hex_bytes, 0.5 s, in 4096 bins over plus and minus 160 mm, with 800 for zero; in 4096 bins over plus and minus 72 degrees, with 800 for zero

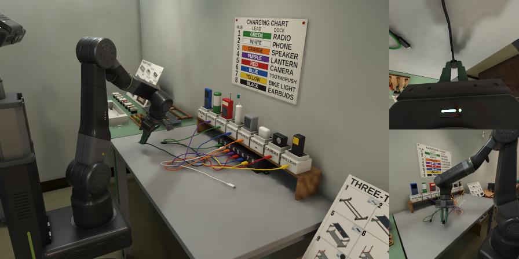R -230 559 1319, -42 89 18, -39 0 -92, 15. Base. Camera 610, 0 36 93, 100 -1 0

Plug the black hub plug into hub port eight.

AED8EF4459447FAA61FFF800800800
